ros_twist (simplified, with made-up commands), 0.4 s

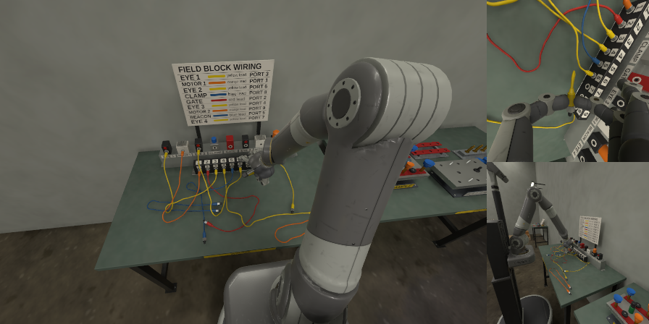R 569 12 132, 42 13 -90, 82 38 43, 6, tips 0 -10 158, 30 97 175, 0 20 161, -30 97 175. Base. Head -8 47. Camera 19 146 815, 67 -9 -73, -14 -99 0

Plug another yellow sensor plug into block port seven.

twist: {linear: {x: 0.031, y: 0.013, z: 0.000}, angular: {x: 0.06, y: -0.07, z: 0.80}}
gripper: {position: 0.000}
thumb: {thumb_x: 0.000, thumb_y: 0.000, thumb_z: 0.000}
index: {index_x: 0.000, index_y: -0.004, index_z: 0.002}
middle: {middle_x: 0.000, middle_y: 0.000, middle_z: 0.000}
ring: {ring_x: 0.000, ring_y: -0.004, ring_z: 0.002}
cmd_vel: {linear: {x: 0.000, y: 0.000}, angular: {z: 0.000}}
head: {pan: 0.00, tilt: 0.00}
